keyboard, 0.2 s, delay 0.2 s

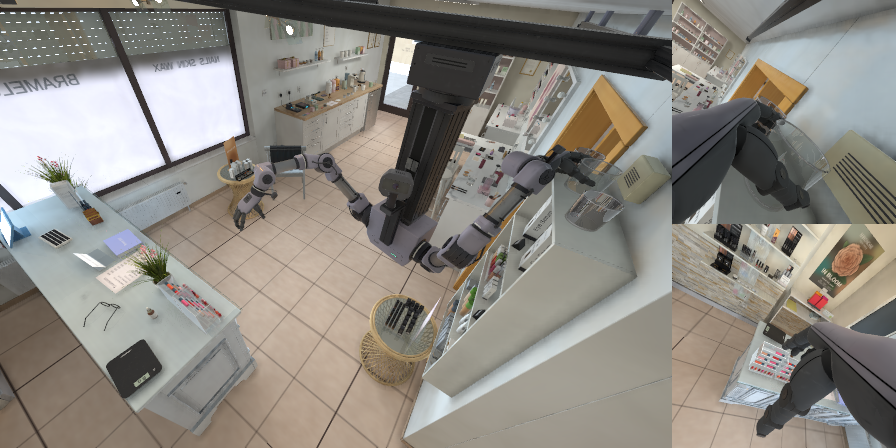R -327 803 842, 0 100 0, -74 0 -68, 96, tips 15 -12 123, 26 105 124, 5 106 125, -16 106 122, -40 102 103. L 795 347 660, 87 18 -46, -49 14 -86, 96, tips 15 8 123, 26 -106 123, 5 -109 123, -17 -111 119, -41 -106 100. Base. Camera 1401, 5 68 73, 100 -7 0

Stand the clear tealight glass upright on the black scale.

L> thumb 0 -2 1 index 0 4 2 middle 0 1 1 ring 0 2 0
